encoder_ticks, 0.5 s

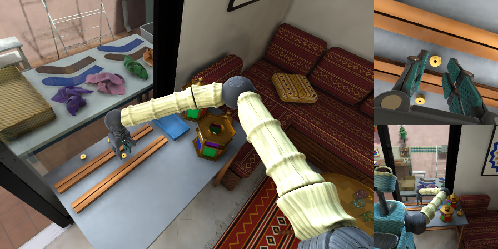R joints 89 30 67 87 -89 -67 -130, 806 -101 65, 0 0 -100, -13 99 0, 37. Torso joints 761. Base. Camera 278 83 948, 42 -48 -77, -63 -76 13
3063,2387,2809,3037,1032,1290,565,37,761,0,0,2048

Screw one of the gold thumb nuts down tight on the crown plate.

3040,2377,2798,3020,1020,1314,565,37,758,0,0,2048
